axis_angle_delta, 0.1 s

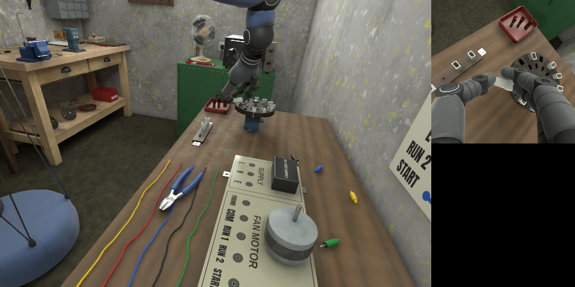R 985 -443 150, 14 55 -82, 95 16 27, 16, tips 0 -24 176, 15 5 176, -15 25 178. Base. Camera 598 -1157 407, 36 79 -49, 93 -37 8

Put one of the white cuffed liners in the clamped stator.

position: 2.1 2.1 -0.1; rotation: 0.70 -0.68 -0.21 2.1; gripper: 0.2; thumb: 0.0 0.6 -0.1; index: 0.0 0.0 0.0; middle: 0.0 -1.0 -0.3
base: 0.0 0.0 0.0
